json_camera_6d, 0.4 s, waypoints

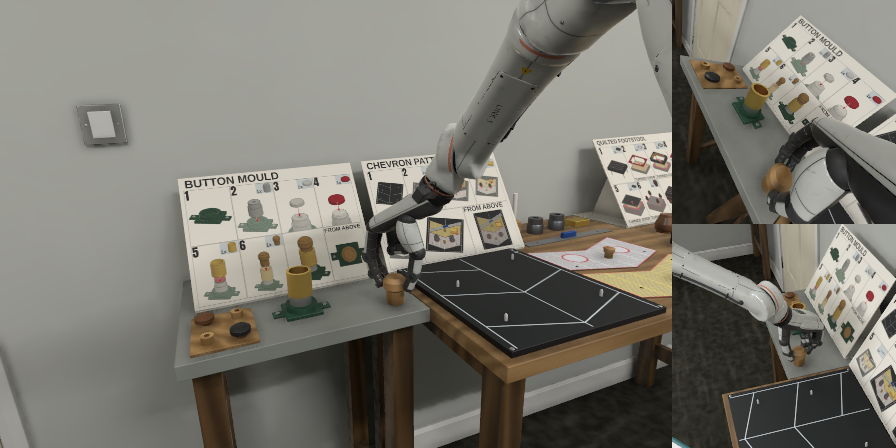R 119 113 786, 6 96 26, -73 -13 67, 40, tips 22 34 176, 34 95 178, 8 95 178, -14 57 88, -30 57 79. Camera 373, -6 -96 -26
{"arm": {"position": [0.119, 0.113, 0.786], "rotation": [-0.684, 0.229, -0.692, -0.726, -0.133, 0.674], "gripper": 0.040, "thumb": [0.022, 0.034, 0.176], "index": [0.034, 0.095, 0.178], "middle": [0.008, 0.095, 0.178], "ring": [-0.014, 0.057, 0.088], "little": [-0.030, 0.057, 0.079]}}

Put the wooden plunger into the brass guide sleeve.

{"arm": {"position": [0.075, 0.078, 0.776], "rotation": [-0.685, 0.227, -0.692, -0.726, -0.132, 0.675], "gripper": 0.025, "thumb": [0.023, 0.052, 0.172], "index": [0.032, 0.085, 0.176], "middle": [0.008, 0.086, 0.175], "ring": [-0.014, 0.058, 0.082], "little": [-0.030, 0.059, 0.074]}}
